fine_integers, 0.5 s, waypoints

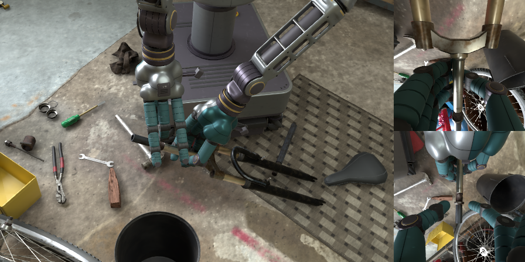R 547 -295 435, 14 0 -99, 99 3 14, 49, tips 0 -40 232, 37 164 206, 0 37 234, -37 159 211. L 570 -212 286, 9 -50 -86, 99 -1 11, 0, tips 0 11 231, 37 -5 233, 0 -11 235, -37 -4 234. Camera 1372 -420 1402, -62 18 -76, 20 98 7
54679,-29470,43526,21096,21790,1493,4855,0,-3973,23182,3685,16439,20618,0,3711,23416,-3685,15905,21121,57041,-21207,28608,19230,18542,-4025,0,0,1139,23087,3685,-461,23345,0,-1129,23493,-3685,-414,23364

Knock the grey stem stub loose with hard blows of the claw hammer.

55120,-29485,40647,21026,21756,1664,4931,0,-4020,23195,3685,16407,20606,0,3745,23426,-3685,16507,20527,57052,-21095,29009,19209,18547,-4061,0,0,-537,22289,3685,114,23074,0,72,22996,-3685,582,22869
